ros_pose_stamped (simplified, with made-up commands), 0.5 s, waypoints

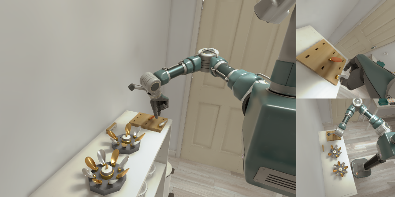R 465 -279 86, -16 -1 -99, 6 -100 0, 11, tips 16 28 124, 16 65 125, 6 44 74, -10 40 66, -21 39 59. Camera 192 500 490, 37 -86 -36, -91 -41 6
pose: {position: {x: 0.4653, y: -0.2787, z: 0.0862}, orientation: {x: 0.997, y: 0.030, z: -0.078, w: 0.003}}
gripper: {position: 0.0113}
thumb: {thumb_x: 0.0155, thumb_y: 0.0282, thumb_z: 0.1244}
index: {index_x: 0.0156, index_y: 0.0653, index_z: 0.1253}
middle: {middle_x: 0.0058, middle_y: 0.0436, middle_z: 0.0742}
ring: {ring_x: -0.0101, ring_y: 0.0399, ring_z: 0.0660}
little: {little_x: -0.0214, little_y: 0.0390, little_z: 0.0594}

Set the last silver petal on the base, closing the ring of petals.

pose: {position: {x: 0.4568, y: -0.2787, z: 0.0360}, orientation: {x: 0.996, y: 0.028, z: -0.079, w: 0.002}}
thumb: {thumb_x: 0.0154, thumb_y: 0.0283, thumb_z: 0.1244}
index: {index_x: 0.0161, index_y: 0.0648, index_z: 0.1252}
middle: {middle_x: 0.0057, middle_y: 0.0437, middle_z: 0.0744}
ring: {ring_x: -0.0102, ring_y: 0.0399, ring_z: 0.0659}
little: {little_x: -0.0211, little_y: 0.0389, little_z: 0.0594}
